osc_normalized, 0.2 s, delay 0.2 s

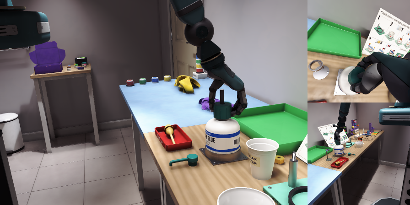R 621 -58 149, -14 28 -95, 84 -47 -26, 44, tips 9 16 124, 23 73 125, 5 77 125. Base. Camera 266 -808 414, 19 94 -28, 97 -22 -7

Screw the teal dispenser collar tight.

[0.000, -0.002, 0.021, 0.000, 0.000, 0.000, -0.07, 0.007, -0.031, 0.000, 0.007, 0.030, 0.001, 0.001, 0.034, 0.001, 0.000, 0.000, 0.000]
